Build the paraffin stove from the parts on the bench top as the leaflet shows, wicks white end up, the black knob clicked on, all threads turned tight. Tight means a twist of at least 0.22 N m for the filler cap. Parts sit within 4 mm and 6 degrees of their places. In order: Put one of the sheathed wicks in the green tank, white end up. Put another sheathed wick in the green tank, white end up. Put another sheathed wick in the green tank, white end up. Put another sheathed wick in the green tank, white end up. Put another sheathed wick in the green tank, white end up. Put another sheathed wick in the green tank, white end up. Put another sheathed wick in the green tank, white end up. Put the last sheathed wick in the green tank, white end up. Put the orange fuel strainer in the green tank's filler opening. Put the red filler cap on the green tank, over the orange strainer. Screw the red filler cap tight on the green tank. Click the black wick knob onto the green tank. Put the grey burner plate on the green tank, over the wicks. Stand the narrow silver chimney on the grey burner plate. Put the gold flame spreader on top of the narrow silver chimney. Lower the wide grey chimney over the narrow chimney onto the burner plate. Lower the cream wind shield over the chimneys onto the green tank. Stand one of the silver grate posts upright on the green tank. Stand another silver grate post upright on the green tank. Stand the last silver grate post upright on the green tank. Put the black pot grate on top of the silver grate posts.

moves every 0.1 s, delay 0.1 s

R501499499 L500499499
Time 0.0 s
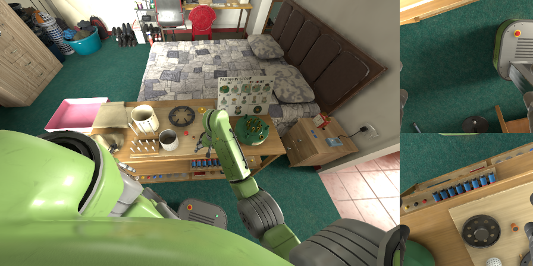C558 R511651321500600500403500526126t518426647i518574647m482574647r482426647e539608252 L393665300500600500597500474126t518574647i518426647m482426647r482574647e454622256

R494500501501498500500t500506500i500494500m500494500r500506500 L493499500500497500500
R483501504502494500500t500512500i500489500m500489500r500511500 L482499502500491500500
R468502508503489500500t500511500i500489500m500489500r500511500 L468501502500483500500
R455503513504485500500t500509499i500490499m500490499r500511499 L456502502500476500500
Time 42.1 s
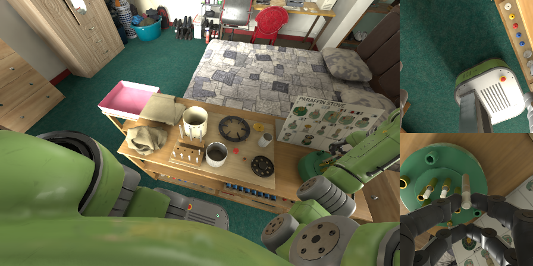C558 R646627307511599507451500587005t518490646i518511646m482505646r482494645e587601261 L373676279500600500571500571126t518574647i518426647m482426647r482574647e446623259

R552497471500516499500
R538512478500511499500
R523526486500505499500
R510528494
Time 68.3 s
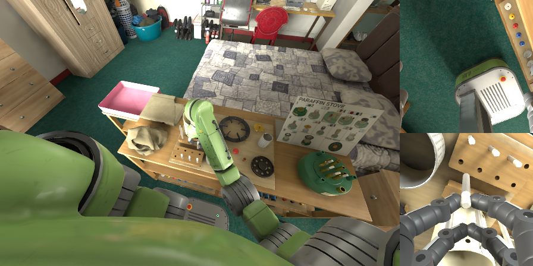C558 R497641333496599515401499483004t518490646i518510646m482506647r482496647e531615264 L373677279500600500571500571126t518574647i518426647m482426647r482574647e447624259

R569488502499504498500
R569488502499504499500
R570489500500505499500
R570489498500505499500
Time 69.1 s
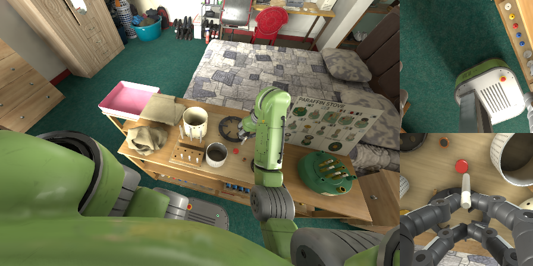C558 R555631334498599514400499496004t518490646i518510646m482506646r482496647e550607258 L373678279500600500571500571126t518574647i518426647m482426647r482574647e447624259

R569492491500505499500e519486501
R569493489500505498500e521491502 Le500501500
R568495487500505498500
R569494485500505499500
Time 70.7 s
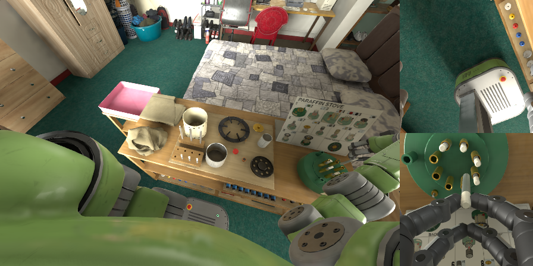C558 R667630305503599513405499532004t518490646i518510646m482506646r482496647e601593261 L373678279500600500571500571126t518574647i518426647m482426647r482574647e446625259

R520517485500514498500
R509511490501509498500
Rt500508497i500489496m500486493r500515493
R499500498500501499500t500505498i500494498m500490496r500510496
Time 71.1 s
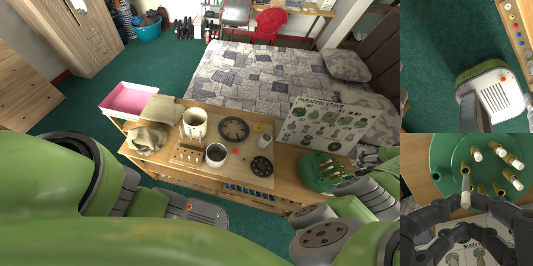C558 R677637299506599512413499549004t518490646i518510646m482506646r482496647e606595259 L373678279500600500571500571126t518574647i518426647m482426647r482574647e446625259

Rt500503498i500495498m500492496r500509496
Ri500495498r500509496
Rm500492496
hold
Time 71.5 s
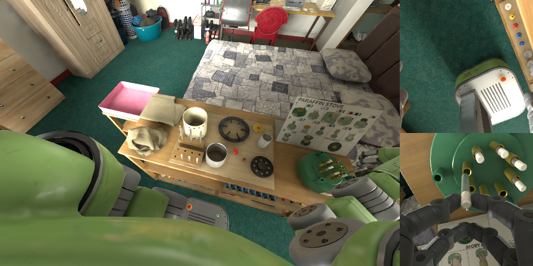C558 R678638298507599512413500550006t518489646i518511646m482507647r482495647e606596259 L373678279500600500571500571126t518574647i518426647m482426647r482574647e446625259

R498499500
hold
hold
hold
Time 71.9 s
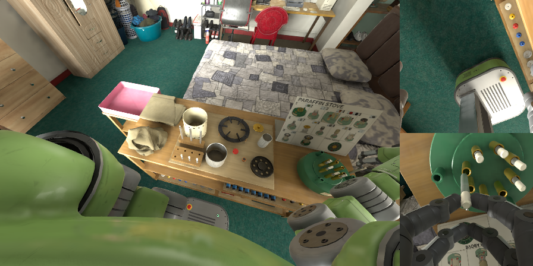C558 R677638298507599512413500550006t518489645i518511646m482507647r482495647e606596259 L373678279500600500571500571126t518574647i518426647m482426647r482574647e446625259

R498505500501500501500 Le499506500
R498511500501500502500
R498512500501500502500
R499509500
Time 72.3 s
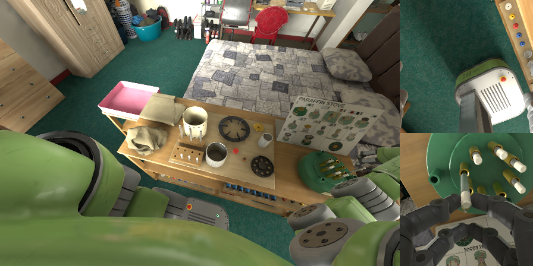C558 R677639299505599513413498550006t518489645i518511646m482507647r482495647e606596259 L373677279500600500571500571126t518574647i518426647m482426647r482574647e446625259

R499510499
R499509499
R499505499
hold
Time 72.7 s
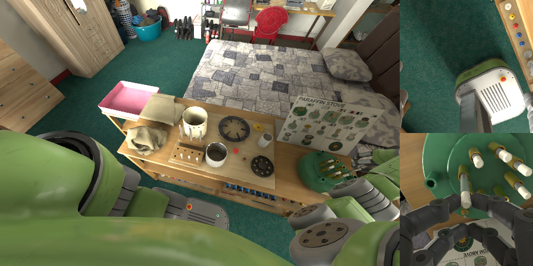C558 R677643299504599513413497550006t518489645i518511646m482507647r482495647e606598259 L373677279500600500571500571126t518574647i518426647m482426647r482574647e446625259

hold
R499505499
R499511499
R499514499
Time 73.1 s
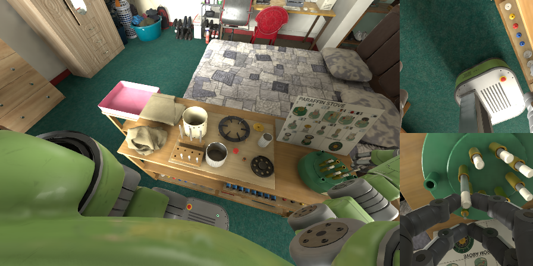C558 R677645299505599513413497550006t518489645i518511646m482507647r482495647e606599259 L373677279500600500571500571126t518574647i518426647m482426647r482574647e446625259

R499514499
R499513500
R498510500
R499505499
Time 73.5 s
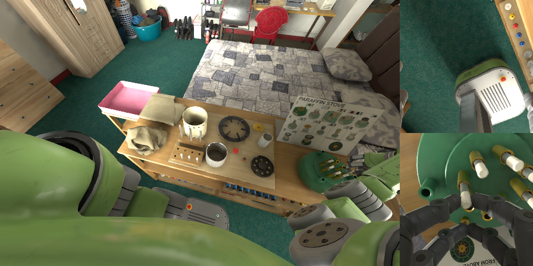C558 R677651299504599513413497550006t518489645i518511646m482507647r482495647e605602258 L373677279500600500571500571126t518574647i518426647m482426647r482574647e446625259

hold
hold
hold
R499498500t500502499i500497499m500496498r500505498
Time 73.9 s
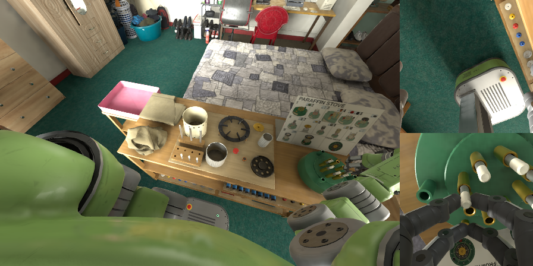C558 R677653299504599513413497550006t518489645i518511646m482507647r482495647e605602258 L373677279500600500571500571126t518574647i518426647m482426647r482574647e446625259

Rt500501500i500499500m500499500r500501500
Rt500499500i500501500m500501500r500499500
R499498499t500498500i500502500m500501500r500498500
Rt500498500i500503500m500502500r500498500
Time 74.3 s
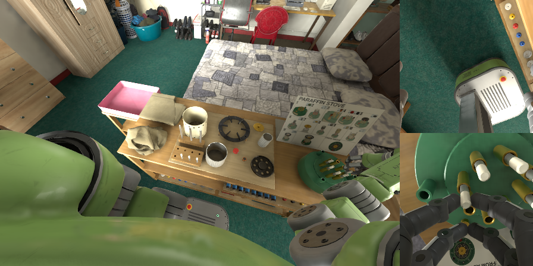C558 R677652299505599513413497550008t518488646i518512646m482508647r482494648e605602258 L373677279500600500571500571126t518574647i518426647m482426647r482574647e446625259

Rt500497500i500503500m500503500r500497500
Rt500493500i500506500m500510499r500490499
Rt500495500r500488499
Rt500498501m500507500
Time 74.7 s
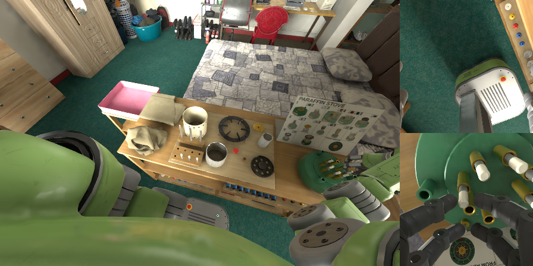C558 R677652299505599513413497550018t518482646i518516646m482514646r482488647e605602258 L373677279500600500571500571126t518574647i518426647m482426647r482574647e446625259

hold
R498493499t500495500i500506500m500507500r500493500
R498481500t500492500i500508500m500509500r500492500
R490471503r500493500
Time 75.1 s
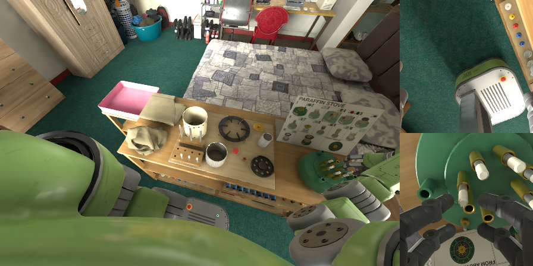C558 R677650299505599513413497550026t518479646i518521646m482521646r482479646e605602258 L373677279500600500571500571126t518574647i518426647m482426647r482574647e446625259

R477466508500498500500t500496500
R461472514500495500500i500502500
R446484521500493500500
R437495524500493501500
